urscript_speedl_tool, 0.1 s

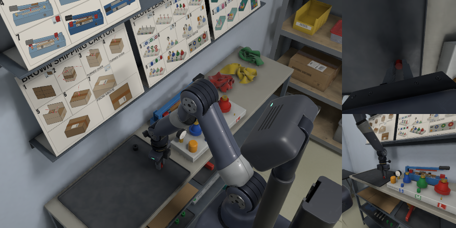R -44 1241 920, 0 100 0, 47 0 88, 20. Base. Camera 2114, 0 71 70, 100 0 0

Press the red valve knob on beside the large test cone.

speedl(in_tool([-0.078, 0.145, -0.135, 0.00, 0.00, 0.00]), a=5)
rq_move(231)
set_base([0.000, 0.000, 0.00])
